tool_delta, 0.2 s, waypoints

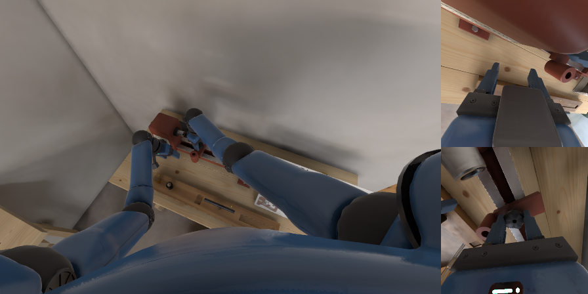R -109 823 492, 0 100 0, 59 0 81, 39. L -252 838 435, 28 95 16, 95 -26 -14, 64. Base. Camera 1718, 0 86 50, 100 0 0

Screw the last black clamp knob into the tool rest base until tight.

R500500500500500504516 L500500500 B500500500
